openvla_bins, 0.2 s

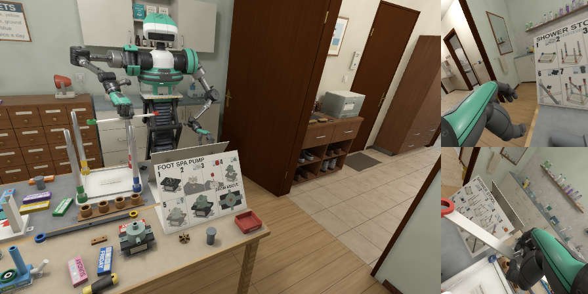R -465 -136 1106, -4 94 35, 82 23 -52, 9, tips 17 30 107, 18 62 108, 6 45 62, -10 42 56, -22 42 51. L -96 -6 1516, 14 98 -11, -88 18 44, 56, tips 15 -11 124, 24 -82 125, 6 -82 125, -10 -41 66, -21 -39 60. Base. Camera 772, 8 -89 -44

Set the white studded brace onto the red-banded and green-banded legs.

102 117 105 133 114 124 0 128 128 128 128 128 128 128 128 128 128 128 128 128 128 128 128 128 128 128 128 128 149 128 128 128 128 128 128 128 128 128 128 128 128 128 128 128 128 128 128
